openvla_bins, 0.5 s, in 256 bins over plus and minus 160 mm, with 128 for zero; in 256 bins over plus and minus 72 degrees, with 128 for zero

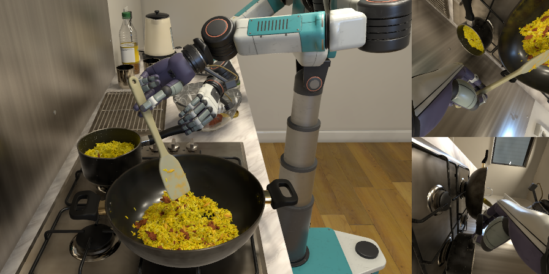R -53 -25 1050, -77 64 -8, 31 26 -91, 20, tips 15 31 122, 21 66 123, 4 67 123, -12 63 120, -28 66 108. L -127 -59 795, -52 60 -61, 63 -21 -75, 3, tips 14 -39 122, 23 -57 122, 7 -56 123, -8 -29 64, -17 -31 56. Camera 1514, 0 -88 -48

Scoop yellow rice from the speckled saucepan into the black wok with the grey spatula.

128 128 128 128 128 128 16 127 122 131 128 132 130 128 131 129 128 128 128 128 128 128 128 124 131 126 130 127 0 128 128 128 128 128 128 128 128 127 128 128 128 128 128 128
